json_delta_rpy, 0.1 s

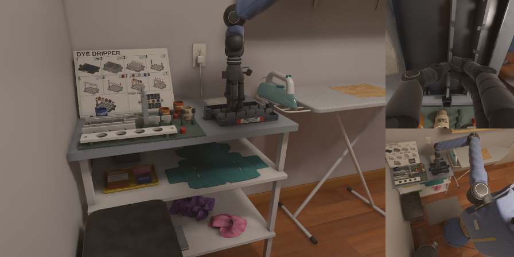R 62 -969 47, 2 9 -100, 9 99 9, 0, tips 0 -12 176, 15 10 178, -15 10 178. Base. Camera 619 -34 402, -34 -86 -39, -93 37 0

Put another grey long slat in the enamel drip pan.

{"arm": {"thumb": {"thumb_x": 0.0, "thumb_y": -9.5, "thumb_z": 5.0}, "index": {"index_x": 0.0, "index_y": 7.5, "index_z": 3.5}, "middle": {"middle_x": 0.0, "middle_y": 7.5, "middle_z": 3.5}}}
